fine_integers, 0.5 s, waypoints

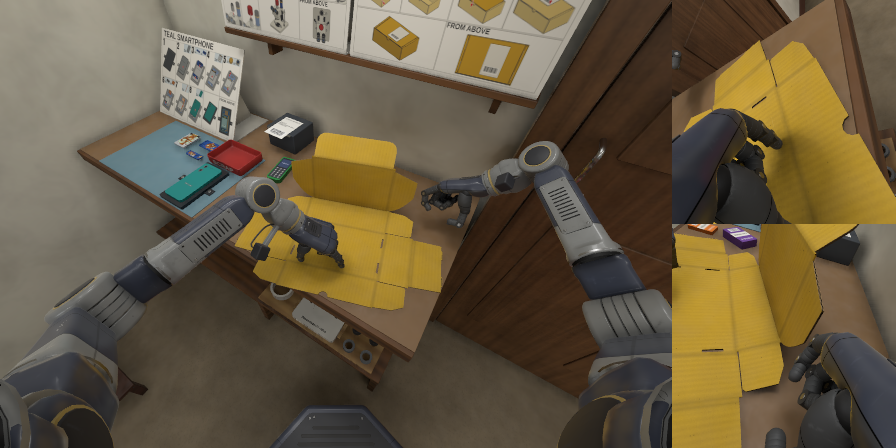R 563 -250 70, -24 28 -93, 72 70 3, 30, tips 16 16 107, 16 78 108, 6 44 74, -10 40 66, -21 39 60. L 470 37 16, 6 -1 -100, 14 99 0, 59, tips 11 3 125, 15 -97 126, 6 -44 66, -10 -42 58, -21 -41 53. Base. Head 0 50. Camera 113 3 587, 64 0 -77, 0 -100 0
56335,-24952,7002,-10785,-25752,-2426,2956,1601,1611,10704,1638,7757,10777,627,4376,7437,-987,4000,6626,-2127,3923,5966,47017,3737,1573,2222,30759,-140,5877,1107,333,12463,1459,-9672,12583,635,-4415,6585,-974,-4167,5839,-2139,-4077,5276,0,0,0,-12,8712

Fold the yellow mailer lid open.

56464,-24834,6908,-10771,-25741,-2400,2960,1586,1584,10684,1584,7717,10720,628,4378,7448,-992,4001,6652,-2053,3926,5934,46967,3879,453,2205,30856,-22,5842,1503,276,12512,1545,-9661,12586,634,-4382,7020,-973,-4050,6193,-2103,-3934,5627,-15,-2,-7,-15,8712
